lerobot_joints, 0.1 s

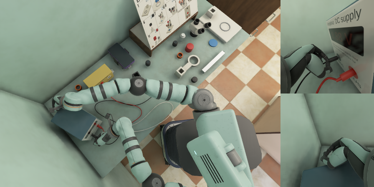R joints 110 46 -74 38 -130 66 -88, 864 -277 128, 58 45 -68, 39 -88 -25, 0, tips 21 38 89, 16 45 92, 5 37 58. L joints 123 5 -98 58 -161 108 -69, 678 -112 38, 55 -12 -83, -56 -79 -26, 0, tips 13 -32 89, 16 -44 92, 6 -38 53. Torso joints 92. Base. Camera 456 -93 940, -4 -26 -96, -99 11 1
{"right_j1.pos": 110.4, "right_j2.pos": 46.4, "right_j3.pos": -74.5, "right_j4.pos": 37.9, "right_j5.pos": -130.0, "right_j6.pos": 66.0, "right_j7.pos": -88.4, "right_grip.pos": 0, "right_thumb_x.pos": 21.1, "right_thumb_y.pos": 37.8, "right_thumb_z.pos": 89.1, "right_index_x.pos": 16.1, "right_index_y.pos": 45.4, "right_index_z.pos": 91.6, "right_middle_x.pos": 5.3, "right_middle_y.pos": 36.7, "right_middle_z.pos": 57.5, "left_j1.pos": 123.4, "left_j2.pos": 5.4, "left_j3.pos": -98.4, "left_j4.pos": 58.0, "left_j5.pos": -161.2, "left_j6.pos": 107.8, "left_j7.pos": -68.7, "left_grip.pos": 0, "left_thumb_x.pos": 12.7, "left_thumb_y.pos": -32.1, "left_thumb_z.pos": 89.3, "left_index_x.pos": 15.8, "left_index_y.pos": -43.5, "left_index_z.pos": 92.2, "left_middle_x.pos": 5.6, "left_middle_y.pos": -37.8, "left_middle_z.pos": 52.9, "t1.pos": 92.0, "forward.pos": 0.0, "left.pos": 0.0, "turn_left.pos": 0.0}

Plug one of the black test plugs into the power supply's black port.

{"right_j1.pos": 110.4, "right_j2.pos": 45.3, "right_j3.pos": -74.8, "right_j4.pos": 36.9, "right_j5.pos": -130.8, "right_j6.pos": 64.9, "right_j7.pos": -87.6, "right_grip.pos": 0, "right_thumb_x.pos": 14.9, "right_thumb_y.pos": 34.0, "right_thumb_z.pos": 89.6, "right_index_x.pos": 17.1, "right_index_y.pos": 41.1, "right_index_z.pos": 90.5, "right_middle_x.pos": 5.3, "right_middle_y.pos": 36.7, "right_middle_z.pos": 57.4, "left_j1.pos": 123.7, "left_j2.pos": 5.8, "left_j3.pos": -98.4, "left_j4.pos": 58.9, "left_j5.pos": -161.1, "left_j6.pos": 108.0, "left_j7.pos": -68.8, "left_grip.pos": 0, "left_thumb_x.pos": 16.0, "left_thumb_y.pos": -39.2, "left_thumb_z.pos": 86.3, "left_index_x.pos": 17.7, "left_index_y.pos": -34.5, "left_index_z.pos": 86.9, "left_middle_x.pos": 5.6, "left_middle_y.pos": -37.1, "left_middle_z.pos": 53.4, "t1.pos": 92.0, "forward.pos": 0.0, "left.pos": 0.0, "turn_left.pos": 0.0}
